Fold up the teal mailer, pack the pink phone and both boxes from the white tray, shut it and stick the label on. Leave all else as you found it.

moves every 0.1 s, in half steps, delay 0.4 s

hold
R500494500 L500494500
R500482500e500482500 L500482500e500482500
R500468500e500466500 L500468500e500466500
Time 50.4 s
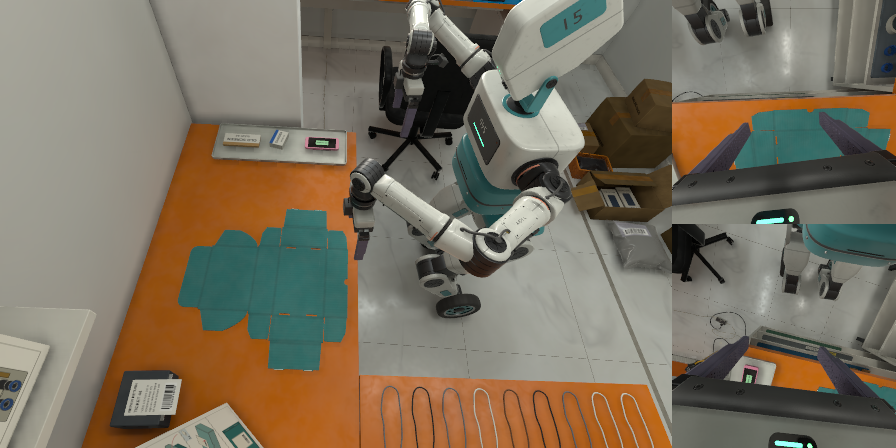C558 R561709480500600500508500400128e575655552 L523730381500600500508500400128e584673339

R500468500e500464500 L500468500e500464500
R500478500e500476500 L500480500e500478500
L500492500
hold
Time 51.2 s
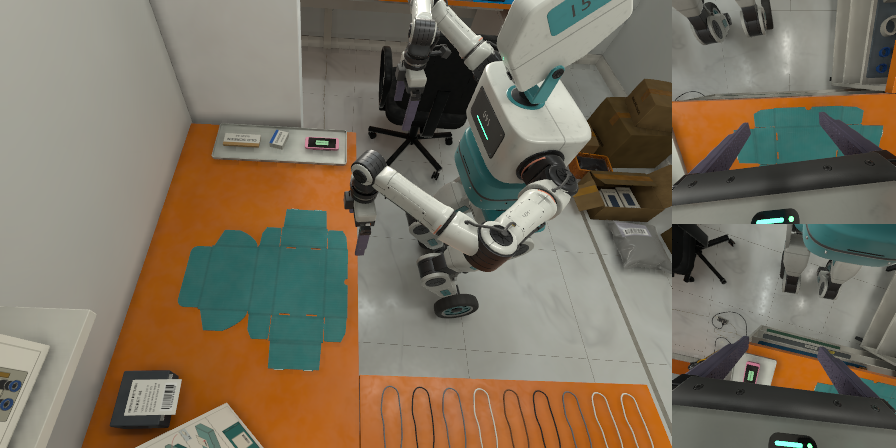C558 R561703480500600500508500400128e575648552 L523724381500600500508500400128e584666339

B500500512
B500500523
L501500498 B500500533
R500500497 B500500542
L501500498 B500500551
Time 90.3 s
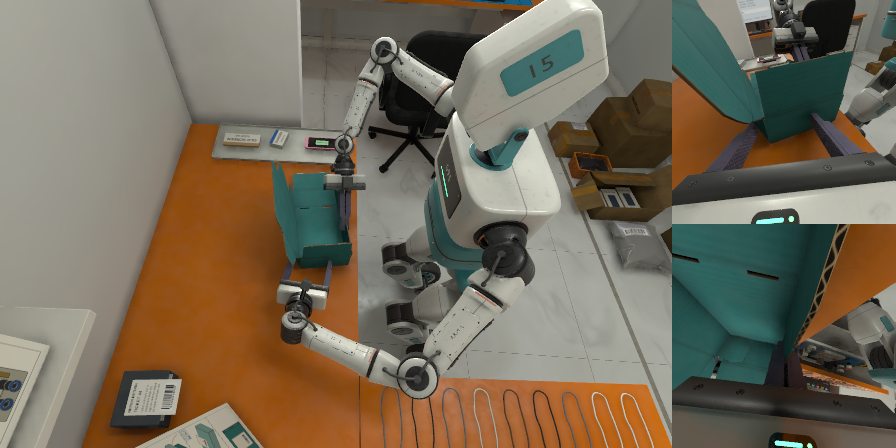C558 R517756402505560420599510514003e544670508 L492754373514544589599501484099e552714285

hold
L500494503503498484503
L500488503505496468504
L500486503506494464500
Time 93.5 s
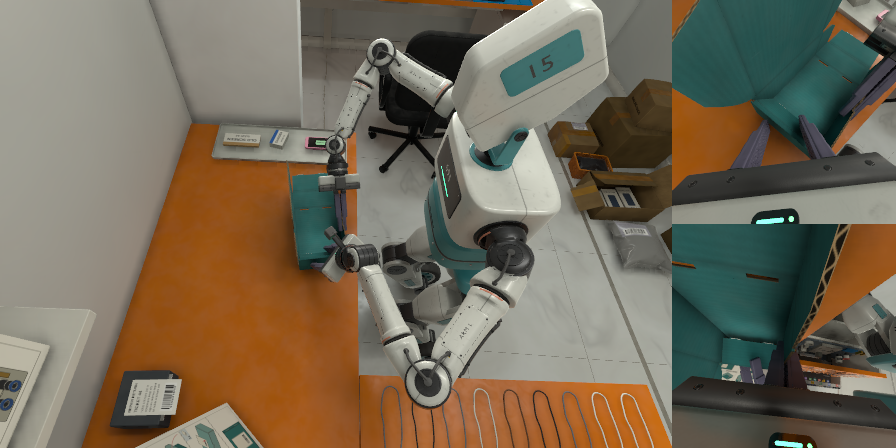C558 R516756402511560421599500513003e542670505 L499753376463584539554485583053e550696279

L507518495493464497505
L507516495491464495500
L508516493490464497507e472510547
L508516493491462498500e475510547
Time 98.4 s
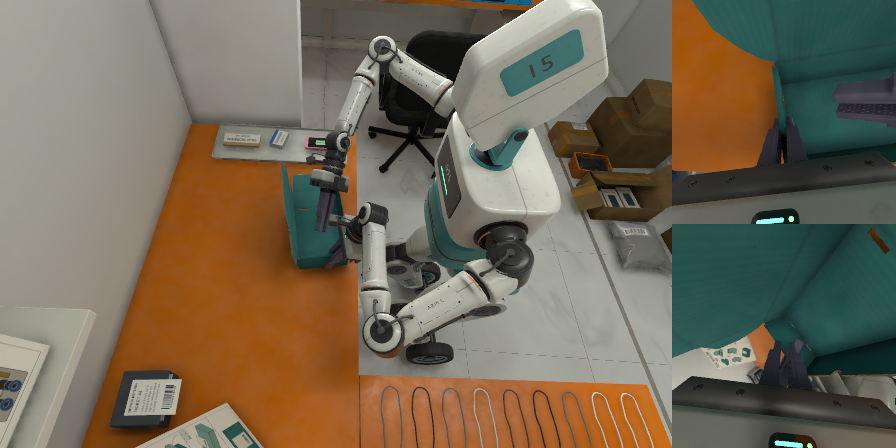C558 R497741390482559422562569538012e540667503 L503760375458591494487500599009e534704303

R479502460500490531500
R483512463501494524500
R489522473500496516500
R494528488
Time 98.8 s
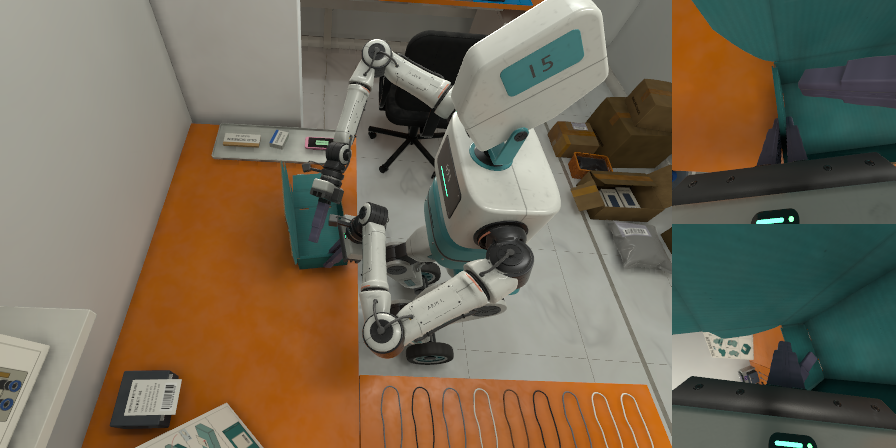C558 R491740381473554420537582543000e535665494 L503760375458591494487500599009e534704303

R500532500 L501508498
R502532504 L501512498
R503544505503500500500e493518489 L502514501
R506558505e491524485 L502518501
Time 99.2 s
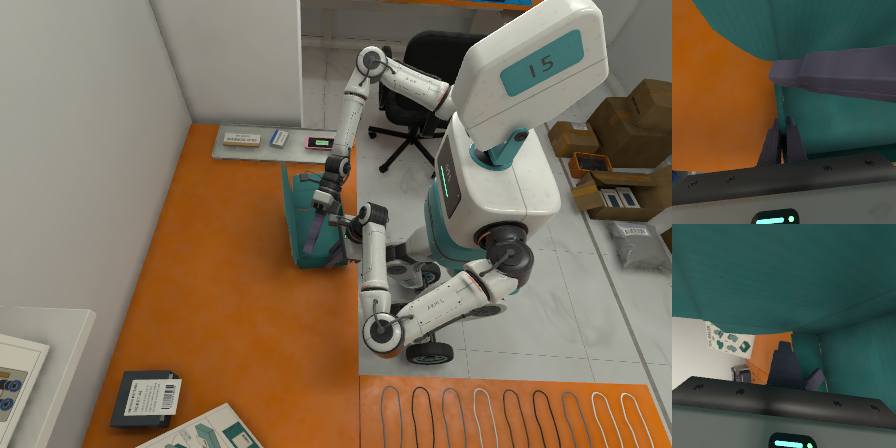C558 R488742373469549418518587545000e530664484 L503760375458591495487500599009e534704303

R508564506 L503518500501500498507
hold
L503518500
hold
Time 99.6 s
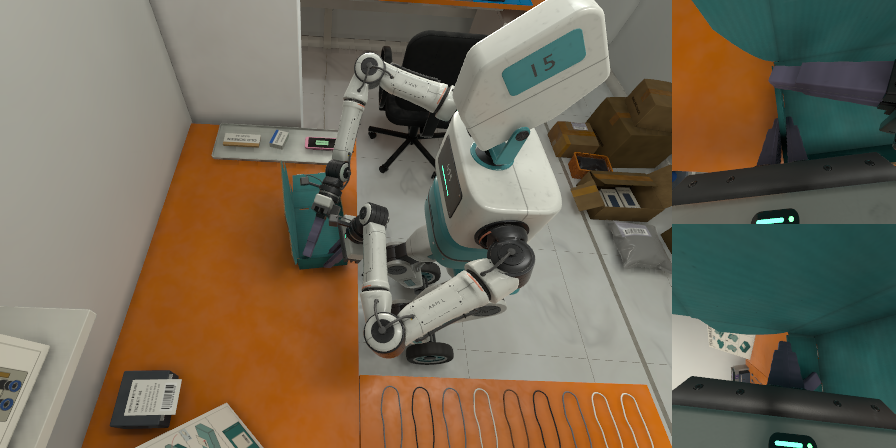C558 R488745372467545417515589543000e530668484 L503760375458590494487500599009e534704303

hold
hold
hold
hold
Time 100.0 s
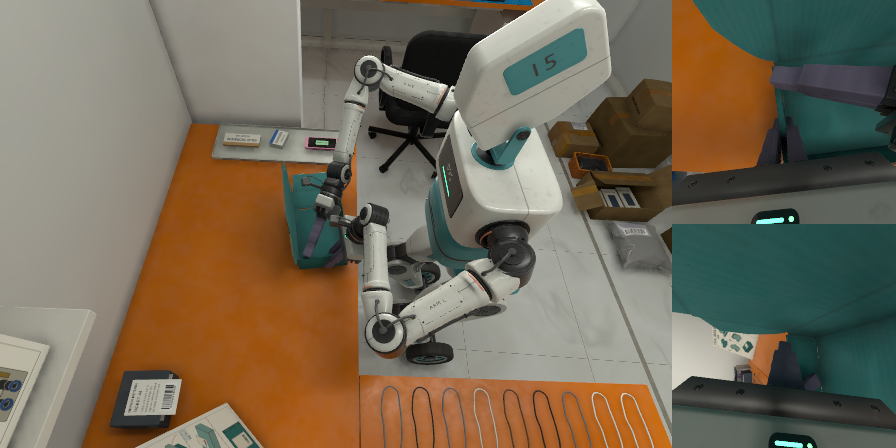C558 R488745372466542416513591540000e530672485 L503761375457590495487499599009e534704303

hold
hold
hold
hold
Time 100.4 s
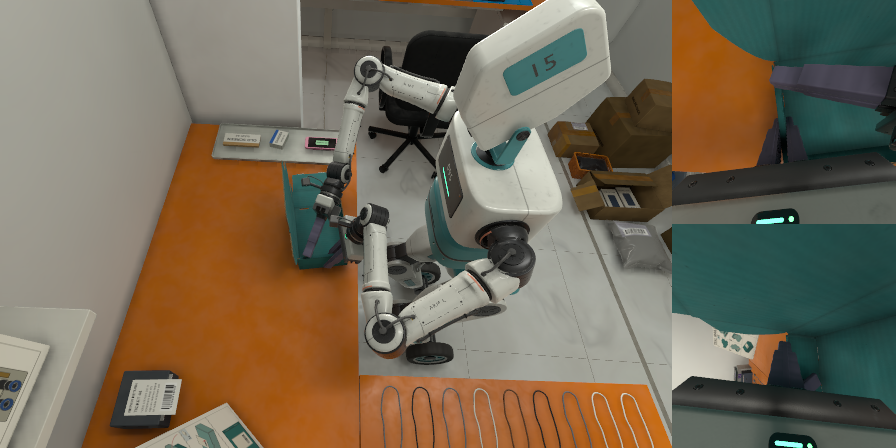C558 R488746372466542416513591540000e530672486 L503761375457590495486499599009e534704303

hold
hold
hold
R505534504 L503508500500502497490
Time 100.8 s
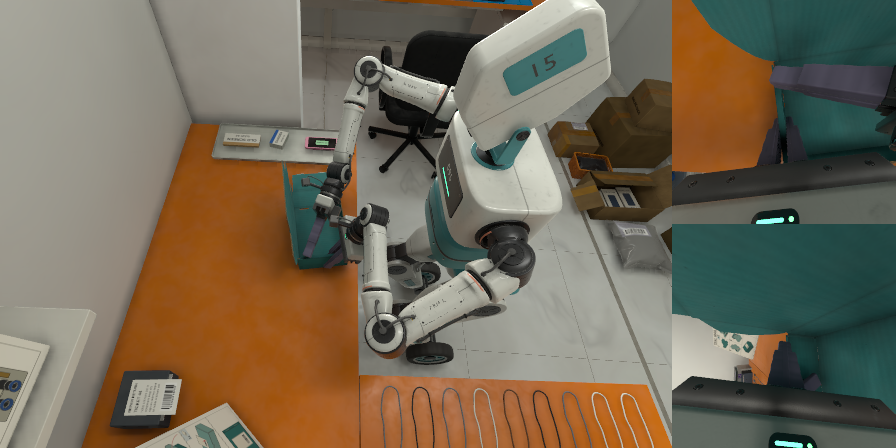C558 R488746372466542416513591540000e530672486 L503761375457590495486499599009e534704303

R503506503 L503502500
R500478500 L503500500
R499458504
R500464538504496498500
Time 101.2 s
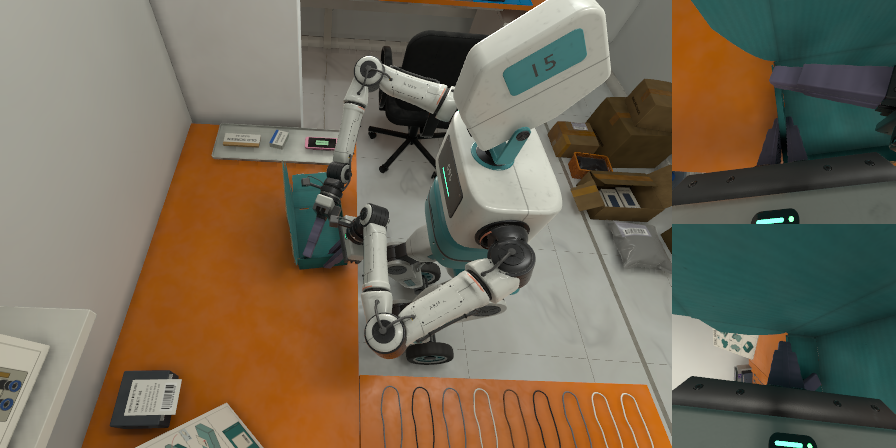C558 R488746372466542416513591540000e530672485 L503761374457590495486499599009e534704303

R501492578507494498500
R495508601506492499500
R495510601506490499500
R490514605506490499500
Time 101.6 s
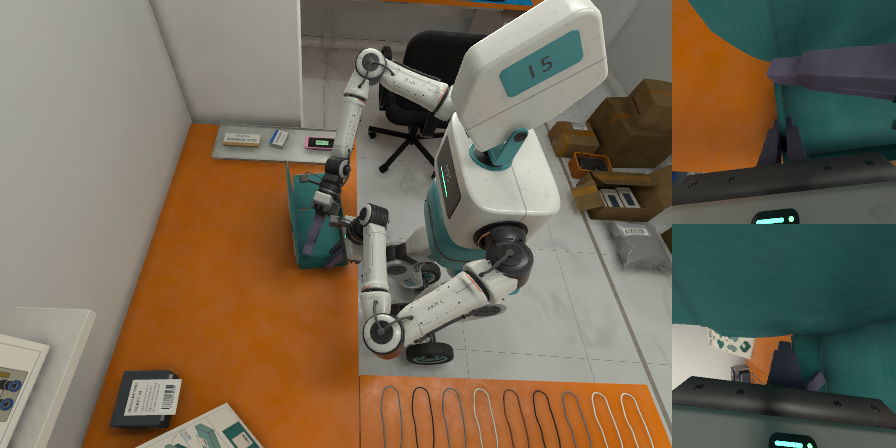C558 R488741373468548418517588545000e531664484 L504761374458591495487500599009e534704303

R489512599506490499500
R488514598507488498500
R488512598507486498500
R489512596507486498500
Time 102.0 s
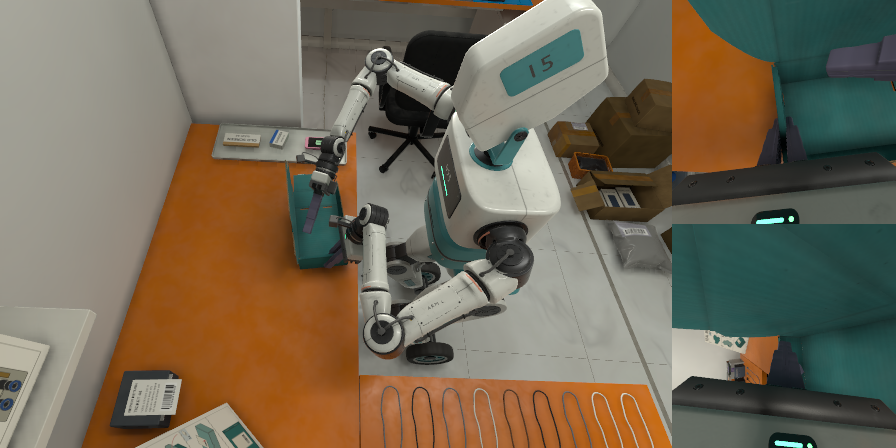C558 R487740392473552419515585550000e543681507 L504761375458591495487500599009e534704303

R487512595507486498500
R483508594507484498500
R474506592510480498500
R456504573510478498500
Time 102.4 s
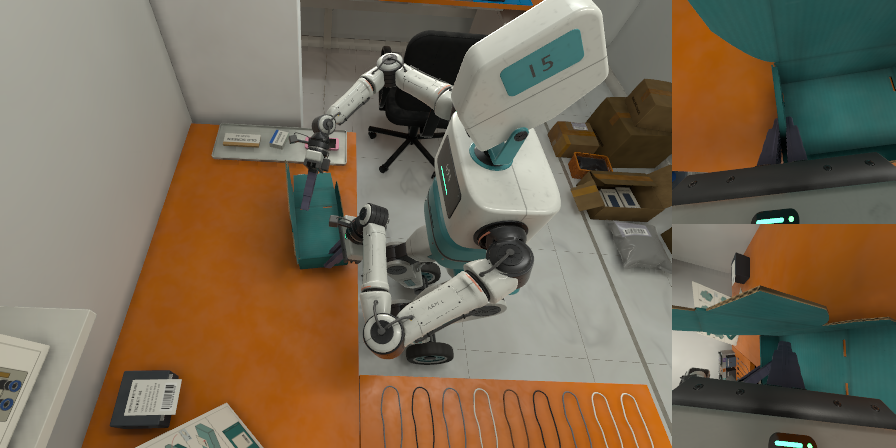C558 R485743414481556419511583555000e553689516 L504761375458591495487500599009e534704303

R442502553508478499500
R444508532508480499500
R453516516508482499500
R461520507507484501500
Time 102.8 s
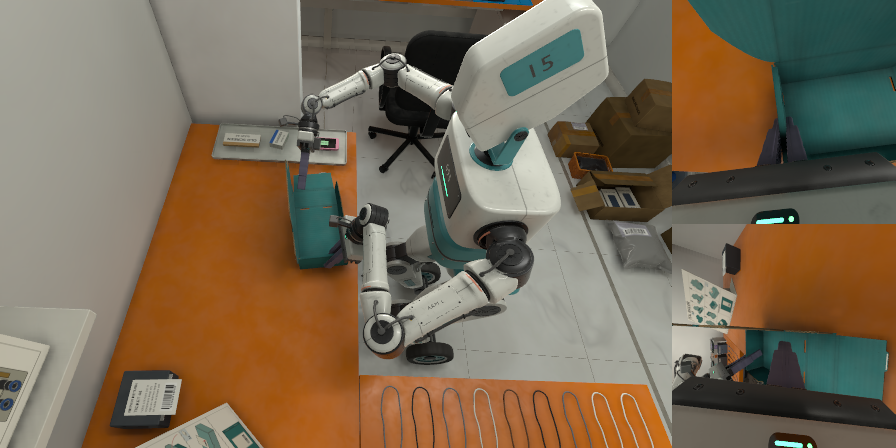C558 R480744436492561421505579561000e554690517 L504761375458591495487500599009e534704303

R469522500507486501500
R492534481
R517544463
R538544487502504504500
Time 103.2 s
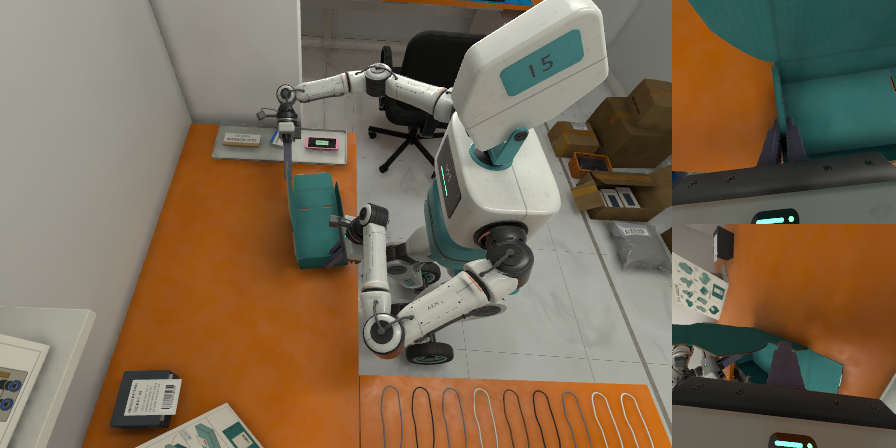C558 R469746444505564424496576564000e540691502 L504761375458591495487500599009e534704303

R551532513499508507500
R558518508500512510500e574494593
R558506485498514512500e570486579
R554500462497516516500
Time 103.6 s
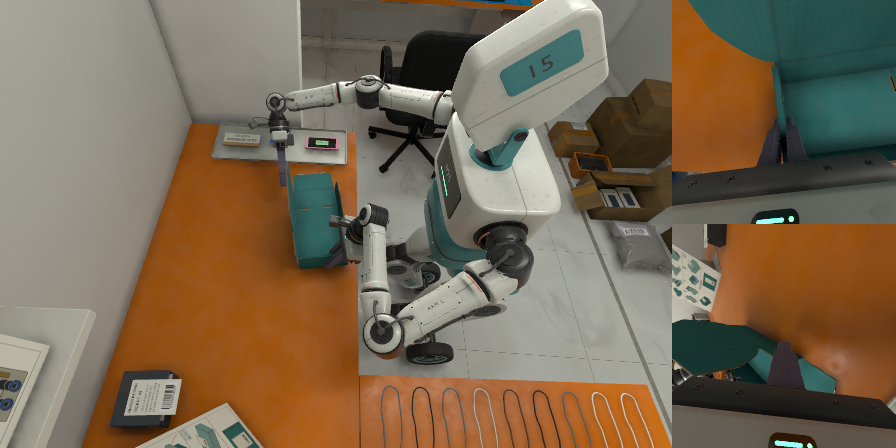C558 R468753440510567426492575566000e535693494 L504761374458591495487500599009e534704303

R546500447498520519500
R541502440498520519500
R538504441498520519500
R519506438496522520500
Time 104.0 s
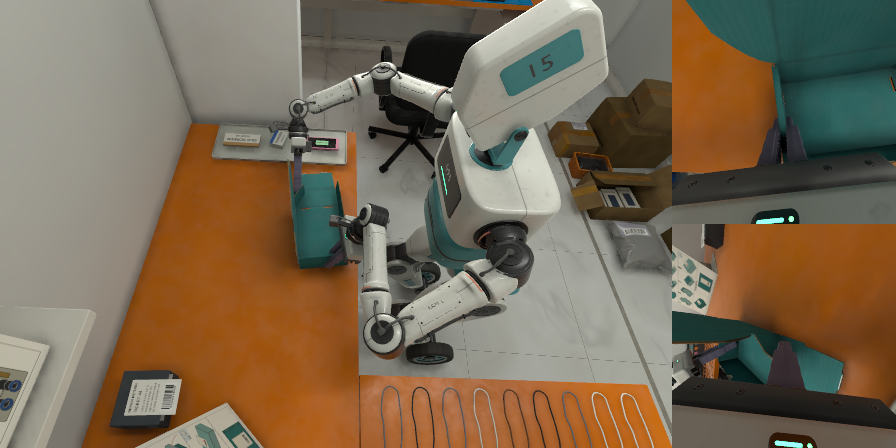C558 R479757440498567426492574567000e549693513 L504761375458591495488500599009e534704303

R495504437495522522500
R471496440495516516500
R455490448497510510500
R464492468499506504500
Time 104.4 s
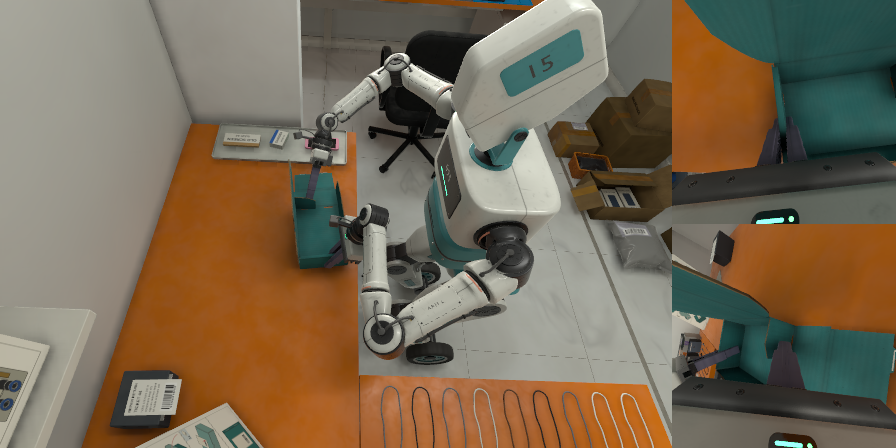C558 R488758429477564427492573568000e560691521 L504761375458591495488500599009e534704303

R486496489
hold
hold
hold
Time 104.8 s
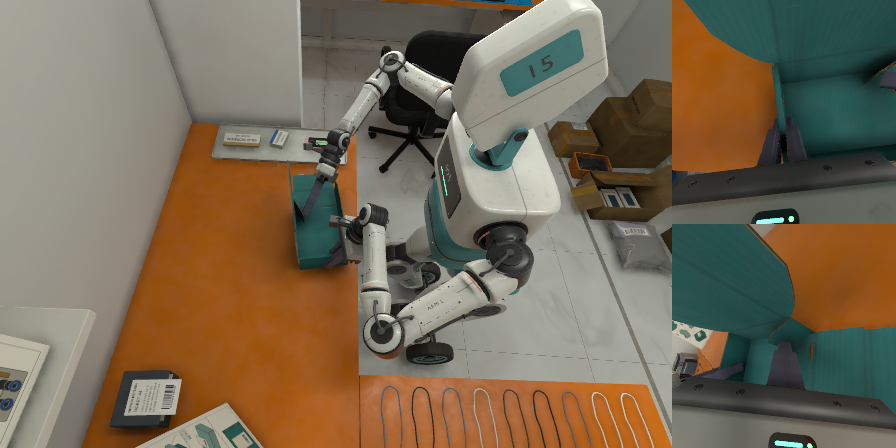C558 R483758416460558429491574567000e554688517 L504761374458591495487500599009e534704303

hold
hold
R524496522501496496500
R543492545502492491500
R531488561502486488500
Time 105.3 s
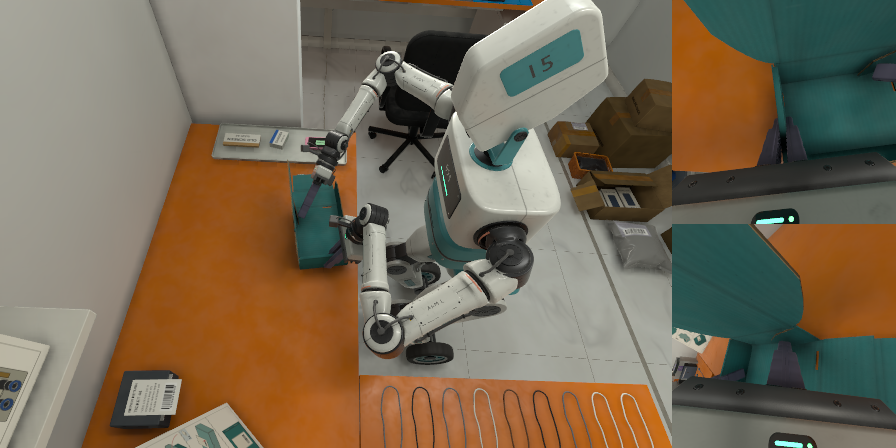C558 R482757415459558430492574566000e552687516 L504761374458591495487500599009e534704303

R505484563503482484500
R491480565501478483500
R494478565501478483500
R532476562501480483500
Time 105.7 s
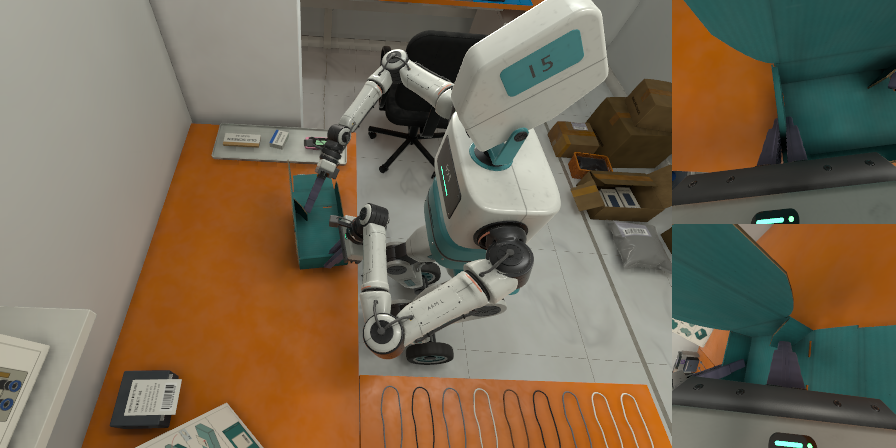C558 R487756421464561429492574567000e557688520 L504761375458591495487500599009e534704303

R575474560503482484500
R594474558503484484500
R598480556503482484500
R602494549503482484500
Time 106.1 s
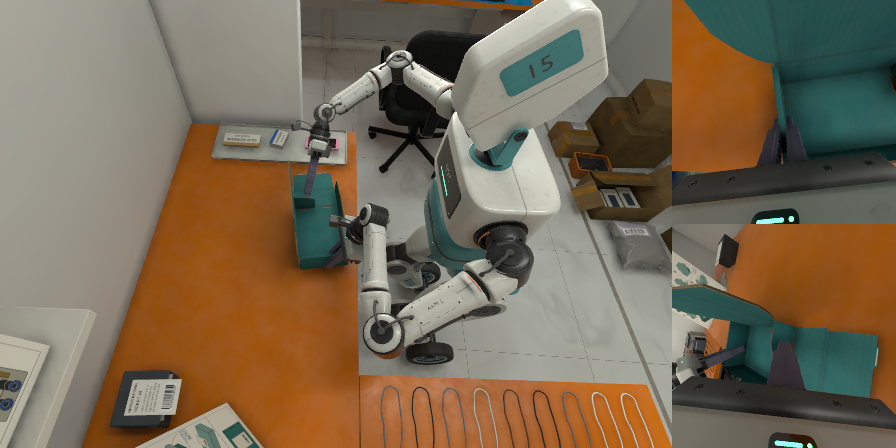C558 R486752434481564426491574566000e561689522 L504761375458591495487500599009e534704303

R597510532503484484500
R556534491502490488500
R506550458e464512487
R468548469e450514480
